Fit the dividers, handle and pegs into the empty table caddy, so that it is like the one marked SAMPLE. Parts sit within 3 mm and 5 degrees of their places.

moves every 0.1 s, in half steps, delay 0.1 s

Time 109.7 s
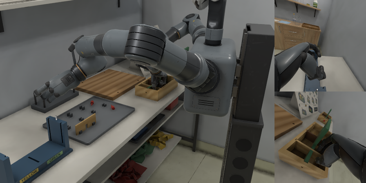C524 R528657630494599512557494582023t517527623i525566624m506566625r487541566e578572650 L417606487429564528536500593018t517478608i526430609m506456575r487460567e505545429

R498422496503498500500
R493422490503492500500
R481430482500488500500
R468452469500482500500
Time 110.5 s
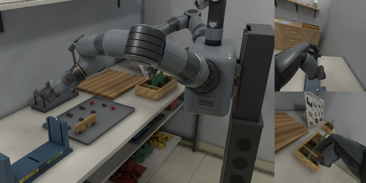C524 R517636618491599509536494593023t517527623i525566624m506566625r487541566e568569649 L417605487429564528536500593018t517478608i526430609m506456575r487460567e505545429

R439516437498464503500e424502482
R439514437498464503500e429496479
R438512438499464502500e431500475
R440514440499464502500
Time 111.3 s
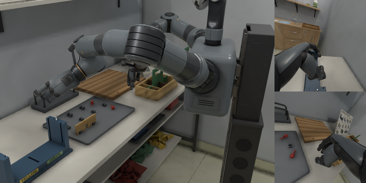C524 R489642591486599501482497598023t517527623i525566624m506566625r487541566e538572638 L417605487428564528536500593018t517478608i526430609m506456575r487460567e505545429

R438512438498462503500
R438512438496464502500
R438514438496464502500
R438514438496464502500
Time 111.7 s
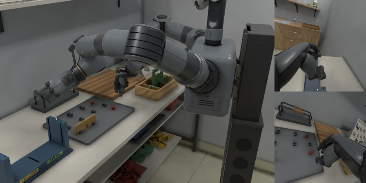C524 R475645577486599495456498590023t517527623i525566624m506566625r487541566e529574631 L417605487429564528536500593018t517478608i526430609m506456575r487460567e505545429

R438514438497464500500t500499500i500501500m500501500
R438512438497464500500
R439514437497464500500
R440514440496464502500
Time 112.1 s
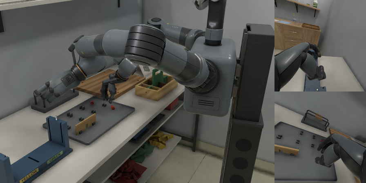C524 R461648564488599490433499575024t517527623i525567624m506567625r487541566e522577623 L417606487429564528536500593018t517478608i526430609m506456575r487460567e505545429

R442516444496466502500
R452516453497474500500
R465518467497480500500
R480516480497488500500
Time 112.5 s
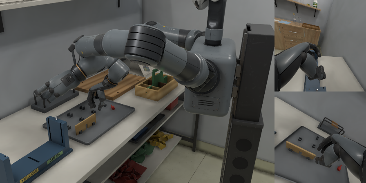C524 R450652552491599487418500558025t517526623i525567624m506567625r487541566e517580617 L417606487429564528536500593018t517478608i526430609m506456575r487460567e505545429

R492512494
R497508500499498502500
hold
hold
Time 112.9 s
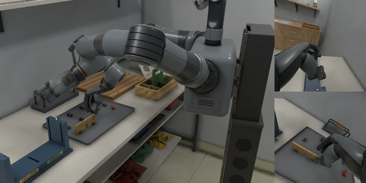C524 R448655551491598485416500554025t517526623i525567624m506567625r487541566e517581616 L417605487429564528536500593018t517478608i526430609m506456575r487460567e505545429

hold
hold
R495508494500502500500
R489518487
R489530485498502499500
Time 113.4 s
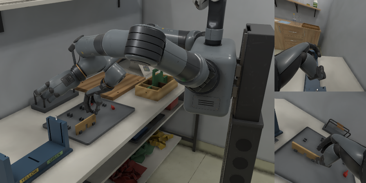C524 R447656550491598485416500555025t517526623i525567624m506567625r487541566e516582615 L417605487429564528536500593018t517478608i526430609m506456575r487460567e505545429

R489534487
R495526494
R500514497
R500506500
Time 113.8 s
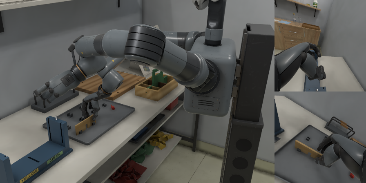C524 R445662548491598485417501555025t517526623i525567624m506567625r487541566e515586612 L417606487429564528536500593018t517478608i526430609m506456575r487460567e505545429

hold
hold
Rt500502500i500498500m500497500
Rt500505500i500496500m500494500
hold
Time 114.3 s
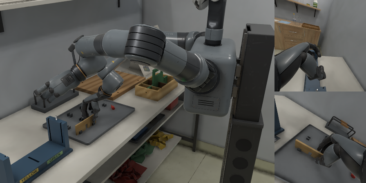C524 R445662548491598485417501555023t517527623i525567624m506566625r487541566e515586612 L417606487429564528536500593018t517478608i526430609m506456575r487460567e505545429

Rt500504500i500496500m500494499
Rt500504500i500496500m500494499
Ri500496500m500495500
Rt500504500i500496500m500496500
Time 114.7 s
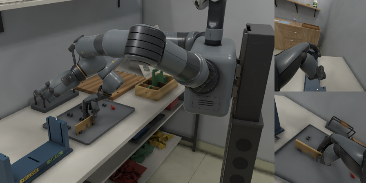C524 R445662548491598485417501555011t517532623i525562625m506558624r487541566e515586612 L417606487429564528536500593018t517478608i526430609m506456575r487460567e505545429

Rt500504500i500495500m500496500
Rt500504500i500495500m500495500
Rt500499500i500495500m500499500
Ri500495500m500501500
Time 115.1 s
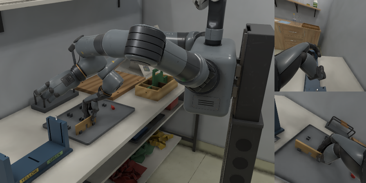C524 R445662548491598485417501555004t517535624i524556625m506555625r487541566e515586612 L417605487429564528536500593018t517478608i526430609m506456575r487460567e505545429

Rt501506498i500498499m500497498
Rt502518494i500494497m500491496r500500498
Rt503528489i499490495m500487494r500500497
Rt504528488i499487494m500486493
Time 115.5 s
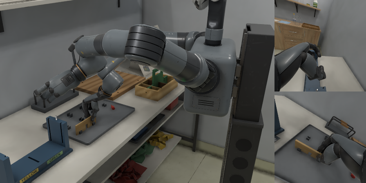C524 R445662548491598485417501555002t517537623i524555624m506554624r487541565e515586612 L417606487429564528536500593018t517478608i526430609m506456575r487460567e505545429

Rr500500497
Rr500500497
hold
Rr500500497
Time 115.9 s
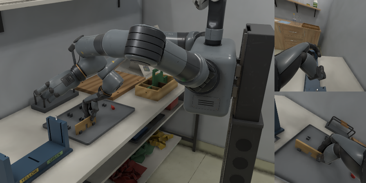C524 R445662548491598485417501555000t516538623i524554624m506554625r487541562e515586612 L417606487429564528536500593018t517478608i526430609m506456575r487460567e505545429

hold
hold
R502492501m500485492r500501498
R502484501
R502470501
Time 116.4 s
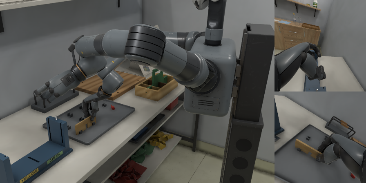C524 R445661548491598485417501555000t516538623i524554624m506554625r487541558e515585612 L417606487429564528536500593018t517478608i526430609m506456575r487460567e505545429

R504458505502502501500r500501498
R514450518502508501500
R529452531500512500500
R544458549500518500500
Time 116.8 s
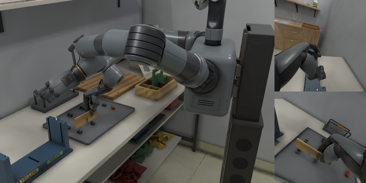C524 R447652550490598486419500558000t517538623i524555624m506554624r486542556e517579616 L417606487429564528536500593018t517478608i526430609m506456575r487460567e505545429

R556464562500524500500
R563468570502528501500
R565470574502530501500
R567470575503530500500
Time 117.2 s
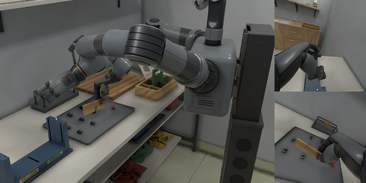C524 R460644563486598488430499572000t517538623i524555624m506553624r486542556e526574627 L417605487429564528536500593018t517478608i526430609m506456575r487460567e505545429

R567470575503530500500
R565470574503530500500
R568472573501528498500
R567472575501528498500
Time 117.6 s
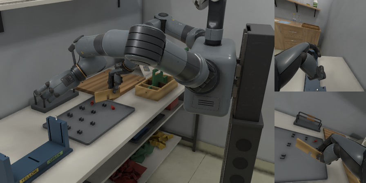C524 R474638579483598492448498585000t517538623i524555624m506553624r486542556e539569637 L417606487429564528536500593018t517478608i526430609m506456575r487460567e505545429

R567470575503530500500
R567470575503530500500
R568472573503530500500
R568470573503530500500
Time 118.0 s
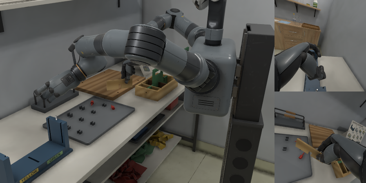C524 R489631595482598497467497594000t517538623i524555624m506553624r486542556e556565645 L417606487429564528536500593018t517478608i526430609m506456575r487460567e505545429

R567470575503530500500
R567472575503530500500
R567472575501530498500t503526489
R566470572501530498500
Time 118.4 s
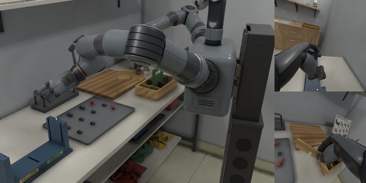C524 R504625611481598502489496599000t517538623i524555624m506553624r486542556e578562648 L417606487429564528536500593018t517478608i526430609m506456575r487460567e505545429

R566470572503530500500
R565472574503530500500
R565474574504530498500
R568476573502530497500
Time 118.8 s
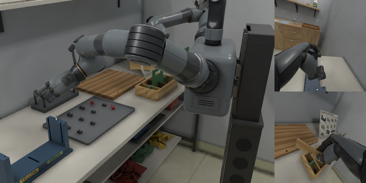C524 R519618627482598507511495599000t517538623i524555624m506554624r486542556e601560644 L417605487429564528536500593018t517478608i526430609m506456575r487460567e505545429

R568482573501530498500e591508462
R567492575503530500500e582512461
R565504574503530500500
R565518574503530500500
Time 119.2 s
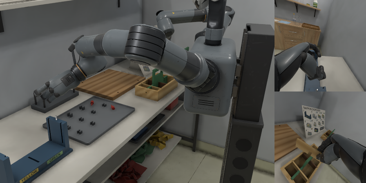C524 R535616643485598512533494594000t517538623i524555624m506554624r486542556e620562635 L417605487429564528536500593018t517478608i526430609m506456575r487460567e505545429

R561528569503528500500
R551544556501524498500
R540560544501518498500e510500490
R526576526500512500500e495500504
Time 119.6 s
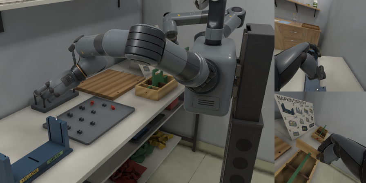C524 R547624657488598515551493586000t517538623i524555624m506554624r486542556e627562629 L417605487429564528536500593018t517478608i526430609m506456575r487460567e505545429

R512582514e479496515
R505572504e476498520
R503556500
R501534498
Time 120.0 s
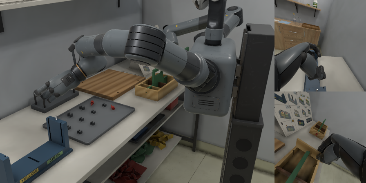C524 R550640660489598516554492584000t517538623i524555624m506554624r486542556e622561632 L417605487429564528536500593018t517478608i526430609m506456575r487460567e505545429

R500516500
R498506499
hold
hold
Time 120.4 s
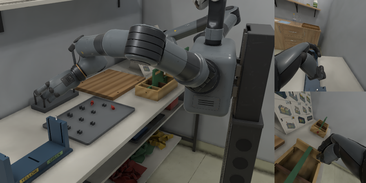C524 R550644660489598516554492584000t517538623i524555624m506554624r486542556e621561634 L417605487429564528536500593018t517478608i526430609m506456575r487460567e505545429

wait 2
R500500500
R496504505497498498500
R494506508492496497500
R493508507492496497500
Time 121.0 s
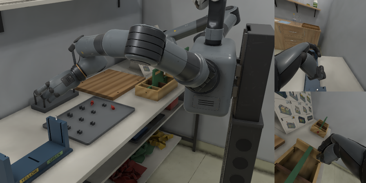C524 R550644660490598515553493585000t517538623i524555624m506554624r486542556e620561634 L417605487429564528536500593018t517478608i526430609m506456575r487460567e505545429

R495506504495496496500
R498504503497498498500
R499504502497502498500
R499506502498504496500
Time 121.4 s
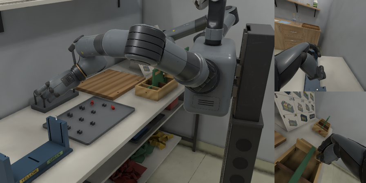C524 R549646661491599511551495586000t517538623i524555624m506553624r486542556e619561635 L417605487429564528536500593018t517478608i526430609m506456575r487460567e505545429

R498506503
R496506502500500497500
R497504500
R500502500498500499500
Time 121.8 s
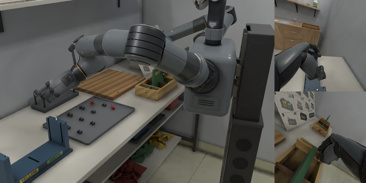C524 R548647662494599510552495585000t517538623i524555624m506554624r486542556e616561637 L417605487429564528536500593018t517478608i526430609m506456575r487460567e505545429

hold
Rt502525489m500485491
hold
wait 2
R497500500502498504500
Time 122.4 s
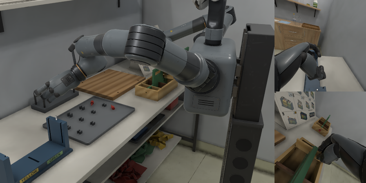C524 R548647662494599509552495585000t516538623i524555624m506553624r486542556e616561637 L417605487429564528536500593018t517478608i526430609m506456575r487460567e505545429

R496502502
R502506501504498505500
R504506501503496507500
R503506500503496507500
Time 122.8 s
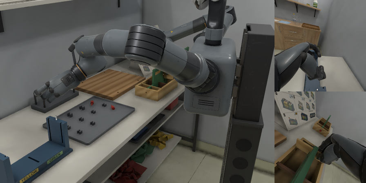C524 R548648662491599511551495586000t516538623i524555624m506553624r486542556e618561636 L417605487429564528536500593018t517478608i526430609m506456575r487460567e505545429

R504508498
R502510497502500504500
R502510497502502504500
R502510497
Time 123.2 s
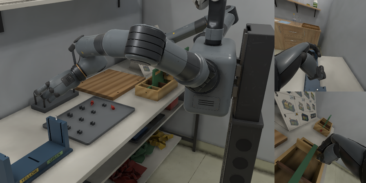C524 R549650662487598513550495586000t516538623i524555624m506553624r486542556e618561635 L417605487429564528536500593018t517478608i526430609m506456575r487460567e505545429

R501510498502500501500
R500510500
R498510499
R500510497
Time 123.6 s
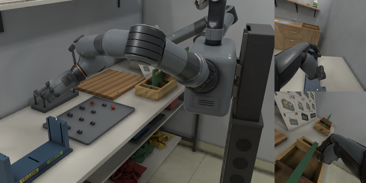C524 R549652662487598514551495586000t516538623i524555624m506553624r486542556e617561636 L417605487429564528536500593018t517478608i526430609m506456575r487460567e505545429

R501512498
R501512498
R500510497
R498510499
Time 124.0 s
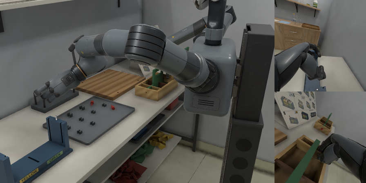C524 R549655662487598514551495586000t516538623i524555624m506553624r486542556e615561637 L417605487429564528536500593018t517478608i526430609m506456575r487460567e505545429

R500512497
R500514497499500502500
R500500500500500500500
R500498500498500499500
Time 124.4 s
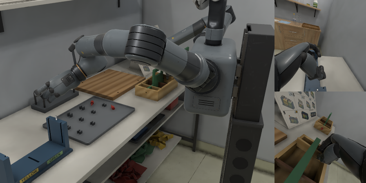C524 R549655662486598515551495586000t516538623i524555624m506554624r486542556e615561637 L417605487428564528536500593018t517478608i526430609m506456575r487460567e505545429

hold
R498500499
hold
hold
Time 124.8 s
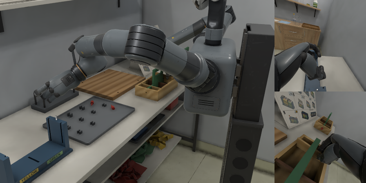C524 R549655662486598514551495586000t516538623i524555624m506554624r486542556e615561637 L417605487429564528536500593018t517478608i526430609m506456575r487460567e505545429

R498500499
R498494499497498498500
R498490499496498495500
R500490500496498495500
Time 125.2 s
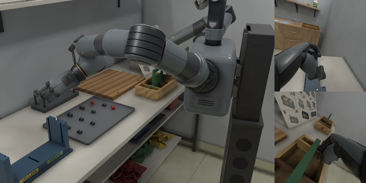C524 R549654662488598512550495586000t516538623i524555624m506554624r486542556e615561637 L417605487429564528536500593018t517478608i526430609m506456575r487460567e505545429

R500496500
R498502499
R498508499
R500510500
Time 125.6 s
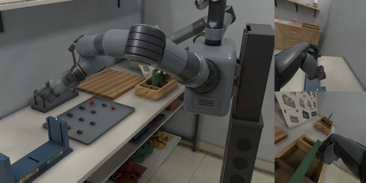C524 R549654662489599511550496587000t516538623i524555624m506554624r486542556e615561637 L417605487428564528536500593018t517478608i526430609m506456575r487460567e505545429

R500512500
R498512499
R500500500
hold
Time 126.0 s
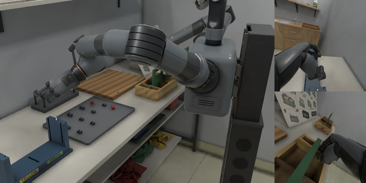C524 R549655662489599512550495587000t516538623i524555624m506554624r486542556e615561638 L417605487428564528536500593018t517478608i526430609m506456575r487460567e505545429

hold
hold
hold
hold
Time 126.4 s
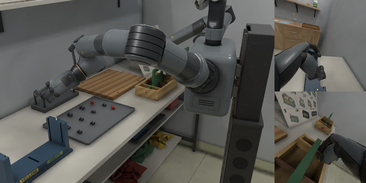C524 R549655662489599511550496587000t516538623i524555624m506554624r486542556e615561638 L417605487429564528536500593018t517478608i526430609m506456575r487460567e505545429

hold
R498498499
R497492500500500497500
R499492502499498494500
R500500500
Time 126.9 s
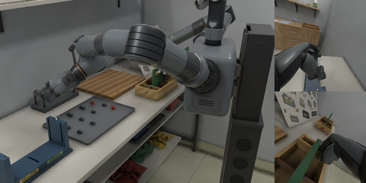C524 R549654662490599511549495587000t516538623i524555624m506554624r486542556e615561638 L417605487429564528536500593018t517478608i526430609m506456575r487460567e505545429

R500508500
R500510500
R500512500t503524490i499486494
R500514500
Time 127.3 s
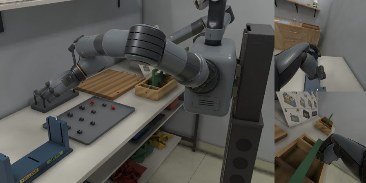C524 R549655662491599511549495587000t516538623i524555624m506554624r486542556e613561638 L417605487428564528536500593018t517478608i526430609m506456575r487460567e505545429

R499500502
hold
hold
hold
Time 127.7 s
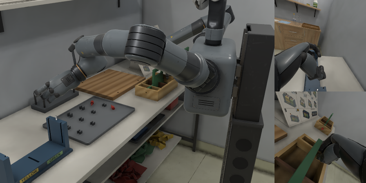C524 R549655662491599511549495587000t517538623i524555624m506553624r486542556e614561638 L417606487429564528536500593018t517478608i526430609m506456575r487460567e505545429

hold
R500502500
hold
R501496498
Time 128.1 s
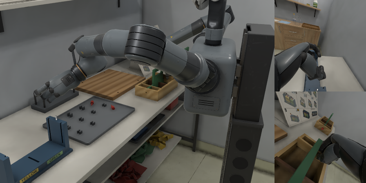C524 R549655662491599511549495587000t517538623i524555624m506553624r486542556e614561638 L417605487429564528536500593018t517478608i526430609m506456575r487460567e505545429

R501492498500500497500
R501498498
R500506497
R498510499
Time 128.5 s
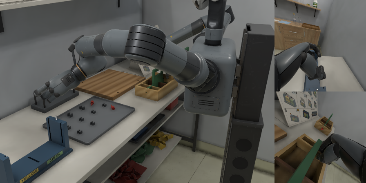C524 R549655662492599511549494587000t517538623i524555624m506553624r486542556e613561638 L417605487429564528536500593018t517478608i526430609m506456575r487460567e505545429

R500512500
R500514500
R499500502
hold
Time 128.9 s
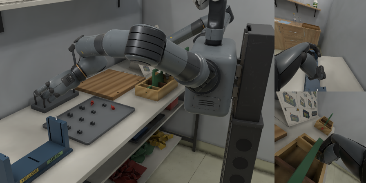C524 R549655662492599511549494587000t517538623i524555624m506553624r486542556e613561638 L417605487428564528536500593018t517478608i526430609m506456575r487460567e505545429

hold
hold
hold
R500502500
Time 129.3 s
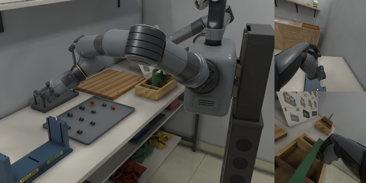C524 R549655662492599511549494587000t517538623i524555624m506553624r486542556e613561638 L417605487429564528536500593018t517478608i526430609m506456575r487460567e505545429

hold
R498498499500500497500
R498492499499500494500
R498492499498498496500
R498498499
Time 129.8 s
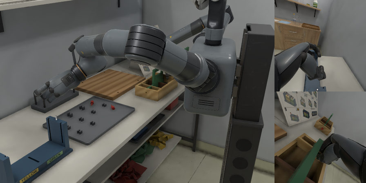C524 R549654662494599510549494587000t517538623i524555624m506553624r486542556e613561639 L417605487429564528536500593018t517478608i526430609m506456575r487460567e505545429

R498504499498500499500
R500510497
R501512498
R500514497
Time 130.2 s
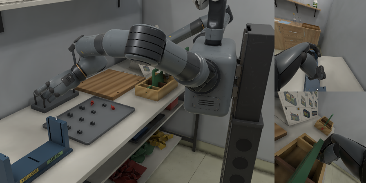C524 R549655662495599509548494587000t517538623i524555624m506553624r486542556e612561639 L417605487428564528536500593018t517478608i526430609m506456575r487460567e505545429

R500516497
R500500500
hold
hold
